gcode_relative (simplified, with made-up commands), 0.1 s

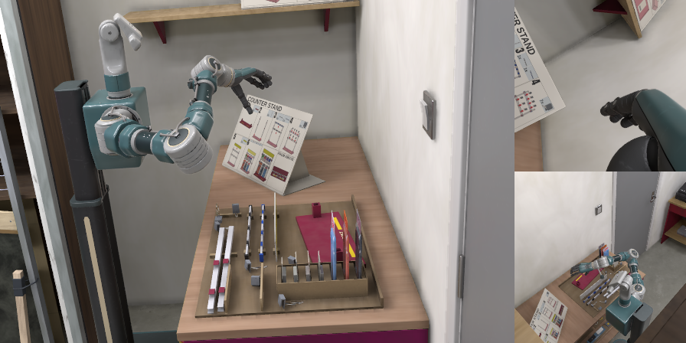R 471 17 395, 53 20 -83, 37 82 43, 96, tips 15 -12 123, 21 106 124, 4 106 125, -13 107 122, -28 104 102. Base. Camera 537 -1922 903, -4 93 -36, 100 1 -8

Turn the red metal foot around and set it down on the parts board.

G91 G1 X-11.4 Y-12.8 Z-17.2 A-1.0 B5.6 C-2.3 S96.0
